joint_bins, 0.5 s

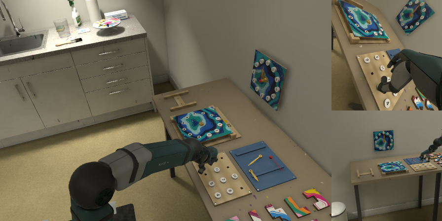R joints 62 6 114 22 -1, 312 -469 69, 0 0 -100, 48 -88 0, 19, tips 17 23 106, 17 70 108, 7 44 74. Torso joints 423. Base. Camera -280 -183 872, 77 -18 -61, -29 -95 -9

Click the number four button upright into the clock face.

128 128 128 128 128 52 128 128 128 128 128 128 128 128 128 128 81 128 128
